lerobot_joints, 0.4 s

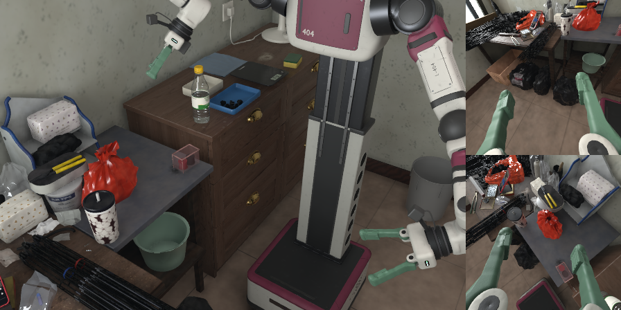R joints 1 95 135 -127 79 104, 370 -395 415, 56 -34 -75, -73 -64 -25, 96. L joints 23 40 53 104 -76 95, 502 321 217, 44 -80 -41, -85 -52 11, 100. Torso joints 877. Camera 1195 455 944, -67 -47 -58, -57 82 -1
{"right_j1.pos": 0.6, "right_j2.pos": 95.1, "right_j3.pos": 134.8, "right_j4.pos": -126.7, "right_j5.pos": 78.7, "right_j6.pos": 103.8, "right_grip.pos": 96, "left_j1.pos": 23.2, "left_j2.pos": 39.7, "left_j3.pos": 52.7, "left_j4.pos": 104.5, "left_j5.pos": -76.1, "left_j6.pos": 95.4, "left_grip.pos": 100, "t1.pos": 877.3}

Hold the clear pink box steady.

{"right_j1.pos": -2.0, "right_j2.pos": 82.4, "right_j3.pos": 126.4, "right_j4.pos": -125.3, "right_j5.pos": 81.5, "right_j6.pos": 83.5, "right_grip.pos": 76, "left_j1.pos": 23.3, "left_j2.pos": 39.7, "left_j3.pos": 52.6, "left_j4.pos": 104.5, "left_j5.pos": -76.2, "left_j6.pos": 95.3, "left_grip.pos": 100, "t1.pos": 877.3}
